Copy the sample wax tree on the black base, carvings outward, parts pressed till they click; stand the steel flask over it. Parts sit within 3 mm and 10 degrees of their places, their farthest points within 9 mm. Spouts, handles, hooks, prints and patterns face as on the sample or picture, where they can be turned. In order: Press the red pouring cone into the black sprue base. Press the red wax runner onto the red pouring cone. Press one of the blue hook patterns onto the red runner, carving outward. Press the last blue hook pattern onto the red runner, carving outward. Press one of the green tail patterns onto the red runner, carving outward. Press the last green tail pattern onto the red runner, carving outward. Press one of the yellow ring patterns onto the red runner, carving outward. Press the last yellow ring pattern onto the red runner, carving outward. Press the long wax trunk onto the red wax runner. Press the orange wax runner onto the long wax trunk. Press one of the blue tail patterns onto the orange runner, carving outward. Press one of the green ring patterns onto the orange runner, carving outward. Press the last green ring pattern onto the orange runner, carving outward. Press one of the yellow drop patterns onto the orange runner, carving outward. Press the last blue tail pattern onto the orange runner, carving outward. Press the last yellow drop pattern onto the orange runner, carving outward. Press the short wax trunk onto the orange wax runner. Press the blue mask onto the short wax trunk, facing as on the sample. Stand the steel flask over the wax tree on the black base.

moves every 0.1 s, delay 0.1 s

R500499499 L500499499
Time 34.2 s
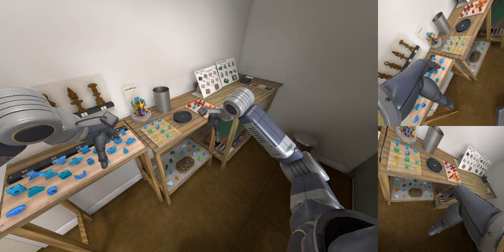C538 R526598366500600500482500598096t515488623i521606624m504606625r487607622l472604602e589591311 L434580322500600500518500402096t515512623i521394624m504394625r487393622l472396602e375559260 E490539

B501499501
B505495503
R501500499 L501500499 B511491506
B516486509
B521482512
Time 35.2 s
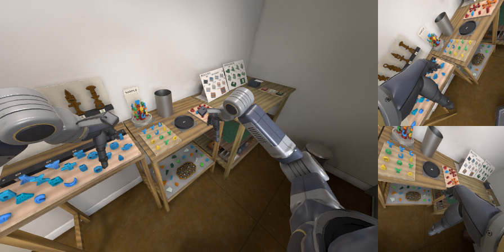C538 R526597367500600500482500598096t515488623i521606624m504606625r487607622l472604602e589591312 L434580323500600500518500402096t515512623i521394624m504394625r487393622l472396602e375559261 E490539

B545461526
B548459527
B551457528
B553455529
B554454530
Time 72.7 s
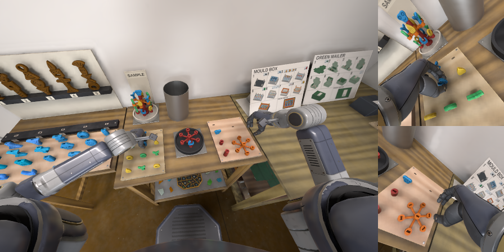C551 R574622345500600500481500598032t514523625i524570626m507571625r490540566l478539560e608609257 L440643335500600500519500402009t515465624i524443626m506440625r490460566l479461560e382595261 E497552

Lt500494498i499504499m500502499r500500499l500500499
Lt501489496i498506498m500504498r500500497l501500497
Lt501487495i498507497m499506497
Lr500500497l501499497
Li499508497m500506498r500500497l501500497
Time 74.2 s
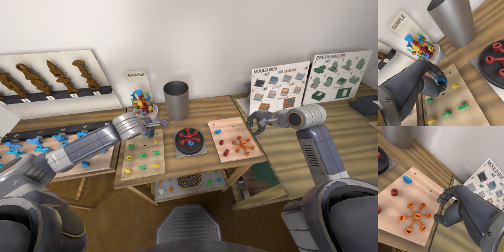C551 R574622345500600500481500598032t514523625i524570626m507571625r490540566l478539560e608609258 L453627339500600500519500402004t515463623i524445625m507443625r490459557l478459552e389590283 E497552

L551498515e544497542
L550499515e544496536
L550500516e545496531
L547502515e544497525
L541505513e539498518
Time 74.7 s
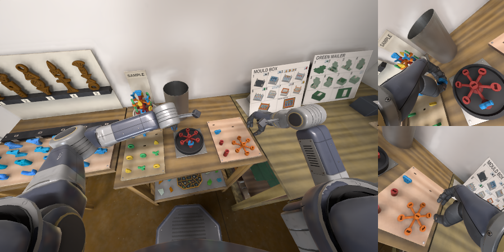C551 R574622345500600500481500598032t514523625i524570626m507571625r490540566l478539560e607609257 L483626350500600499519499402004t515463624i524445625m507443625r490457556l478458551e412588305 E497552

L529507509501500500500
L514509504
L504507500
L500503499
hold
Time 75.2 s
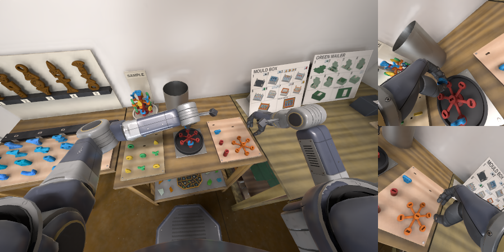C551 R574622345500600500481500598032t514523625i524570626m507571625r490540566l478539560e607609257 L496629354500600500519500402004t515463624i524445625m507443625r490457556l478458551e425589310 E497552

hold
hold
L499500499500498500500
L499501499500496500500
L499501499500495500500
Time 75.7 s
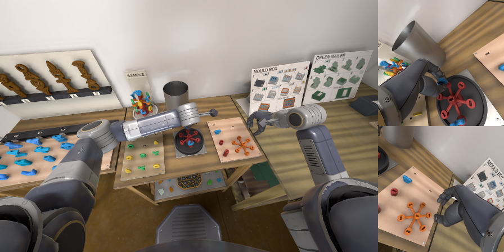C551 R574622345500600500481500598032t514523625i524570626m507571625r490540566l478539560e607609257 L496630354500600500520500402004t515463624i524445625m507443625r490457556l478458551e425589310 E497552

L499502500500495500500
L498503500500496500500
L499504499
L499505498
L499505498
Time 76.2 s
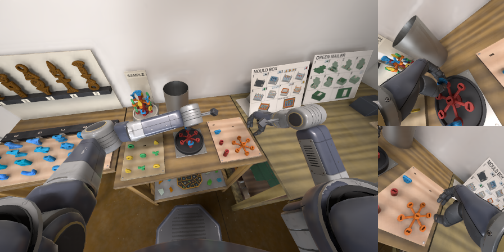C551 R574622345500600500481500598032t514523625i524570626m507571625r490540566l478539560e607609257 L496632355500600500527500404004t515463624i524445625m507443625r490457556l478458551e427590310 E497552

L499503499
hold
hold
hold
hold
L498501499
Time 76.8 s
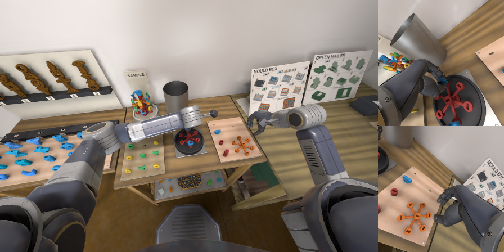C551 R574622345500600500481500598032t514523625i524570626m507571625r490540566l478539560e607609257 L496633355500600500527500404004t515463624i524445625m507443625r490457556l478458551e427591310 E497552

hold
hold
L498504499t502485495i498508497m499507496
L499507498t504475489i497513494m499512493r500500501l501501501
L499509498t504470486i497515494m499514493
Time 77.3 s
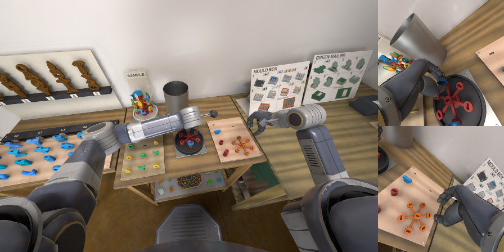C551 R574622345500600500481500598032t514523625i524570626m507571625r490540566l478539560e607609257 L496634355500600500527500404003t515463624i524445625m507444624r490457556l478458551e427591310 E497552

L499511498r499500500e499502499
Lr500500499l500500499
L499510499t504470485i495514493m497512494
hold
hold
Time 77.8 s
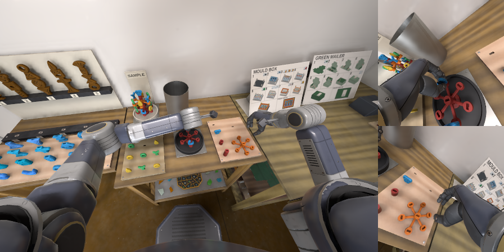C551 R574622345500600500481500598032t514523625i524570626m507571625r490540566l478539560e607609258 L496634355500600501527501404002t515462623i523446625m507444623r490457556l478459551e427591311 E497552

L498504498t503477490i498512495m499510496
L498499498t502492498i500504499m500503499
L498499499t500501500i501499500m501500500
Lt500502500i500498500m500498500
Lt500503500i500497500m500497500
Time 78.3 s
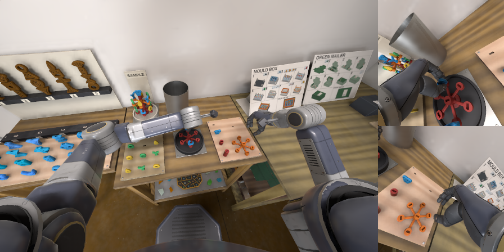C551 R574622345500600500481500598032t514523625i524570626m507571625r490540566l478539560e607609257 L496634354500600500527500404006t515464624i523444625m507443624r490457556l478459551e427591310 E497552

Lt500504500i500495500m500495500r500500501l500500501
Lt500505500i500494500m500494500r500503503l501502503
Li500495500m499496501r500502506l501502505
Li500496500r500501504l500501503
L499498499t500501501r500500503l500500505
